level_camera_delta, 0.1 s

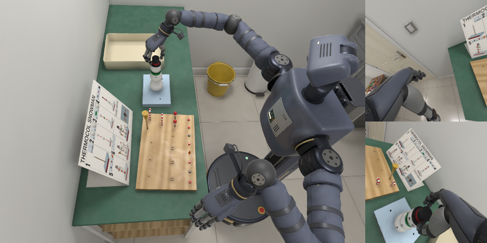R -76 834 911, 0 100 1, -84 0 -54, 52, tips 15 13 124, 23 80 126, 6 80 125, -10 41 64, -21 40 58. L 138 740 170, 0 100 0, 88 0 48, 96, tips 15 12 123, 21 -106 124, 4 -106 125, -13 -107 122, -28 -104 102. Base. Camera 1090, 6 84 54, 100 -7 0

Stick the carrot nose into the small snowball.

R500493500500500500499t500500500i500500500m500501500r500500501l500500501 L500500500
